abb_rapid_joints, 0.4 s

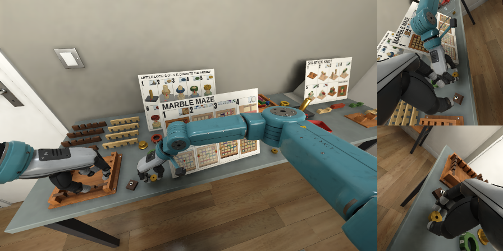R joints 88 21 -95 102 76 -47 1, 437 51 38, 0 0 -100, 15 99 0, 18, tips 16 29 124, 24 63 125, 6 62 125. L joints 97 70 -75 139 92 -62 10, 378 169 187, 0 0 -100, -49 87 0, 15, tips 15 -26 124, 15 -68 126, 7 -44 74. Torso joints 239. Base. Head -14 41. Camera 179 -20 501, 73 -18 -66, -24 -97 0
T_ROB_R: MoveAbsJ [88.4,21.4,-94.7,102.3,76.2,-46.7,0.9], vmax, fine, tool0;
T_ROB_R: g_MoveTo 18.3;
T_ROB_R: Set_thumb [15.6,29.1,124.4];
T_ROB_R: Set_index [23.8,62.6,125.3];
T_ROB_R: Set_middle [6.2,62.2,125.3];
T_ROB_L: MoveAbsJ [97.1,70.0,-74.7,139.2,91.7,-62.2,10.4], vmax, fine, tool0;
T_ROB_L: g_MoveTo 14.9;
T_ROB_L: Set_thumb [15.2,-26.1,124.3];
T_ROB_L: Set_index [15.4,-68.0,125.5];
T_ROB_L: Set_middle [6.6,-44.0,74.3];
Set_torso [238.6];
Set_base [0.0,0.0,0.0];
Set_head [-14.1,41.1];

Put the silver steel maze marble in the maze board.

T_ROB_R: MoveAbsJ [95.1,33.1,-91.3,115.2,79.8,-51.1,6.5], vmax, fine, tool0;
T_ROB_R: g_MoveTo 3.8;
T_ROB_R: Set_thumb [16.3,39.7,121.8];
T_ROB_R: Set_index [22.9,57.2,123.6];
T_ROB_R: Set_middle [6.1,56.9,123.4];
T_ROB_L: MoveAbsJ [89.9,63.6,-79.1,130.6,87.5,-57.0,-0.9], vmax, fine, tool0;
T_ROB_L: g_MoveTo 15.0;
T_ROB_L: Set_thumb [15.3,-25.9,124.3];
T_ROB_L: Set_index [15.3,-68.2,125.5];
T_ROB_L: Set_middle [6.5,-44.0,73.7];
